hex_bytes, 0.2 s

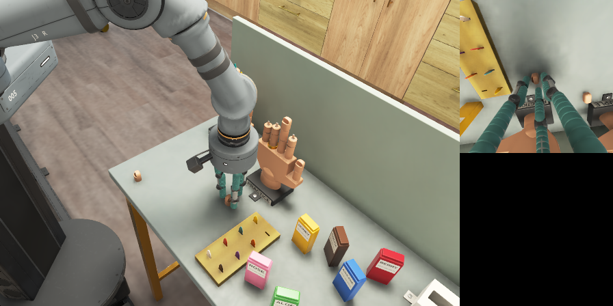R 34 658 509, 3 100 3, -95 2 33, 30. Base. Camera 682, 3 71 70, 100 -4 0

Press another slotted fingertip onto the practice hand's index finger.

800800800800800800C32800800800
